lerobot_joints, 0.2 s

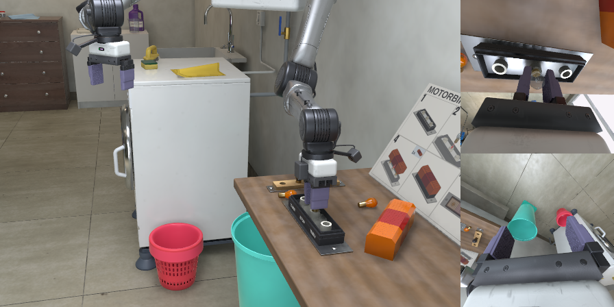R joints 56 32 -64 94 62 -97 54, 536 -163 272, 0 0 -100, 0 -100 0, 94. L joints 22 -7 37 77 -20 -85 99, 493 393 62, 7 8 -99, 73 68 11, 24. Torso joints 595. Base. Camera 1413 699 532, -81 -47 -35, -51 86 2
{"right_j1.pos": 55.9, "right_j2.pos": 32.0, "right_j3.pos": -64.2, "right_j4.pos": 94.5, "right_j5.pos": 61.9, "right_j6.pos": -97.4, "right_j7.pos": 54.0, "right_grip.pos": 100, "left_j1.pos": 22.0, "left_j2.pos": -7.0, "left_j3.pos": 36.9, "left_j4.pos": 77.2, "left_j5.pos": -19.9, "left_j6.pos": -85.4, "left_j7.pos": 99.5, "left_grip.pos": 25, "t1.pos": 595.3, "forward.pos": 0.0, "left.pos": 0.0, "turn_left.pos": 0.0}

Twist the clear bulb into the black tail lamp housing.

{"right_j1.pos": 55.9, "right_j2.pos": 32.0, "right_j3.pos": -64.2, "right_j4.pos": 94.5, "right_j5.pos": 61.9, "right_j6.pos": -97.4, "right_j7.pos": 54.0, "right_grip.pos": 100, "left_j1.pos": 21.0, "left_j2.pos": -5.7, "left_j3.pos": 35.0, "left_j4.pos": 77.1, "left_j5.pos": -17.2, "left_j6.pos": -85.4, "left_j7.pos": 92.2, "left_grip.pos": 17, "t1.pos": 595.2, "forward.pos": -0.2, "left.pos": -0.2, "turn_left.pos": 0.0}
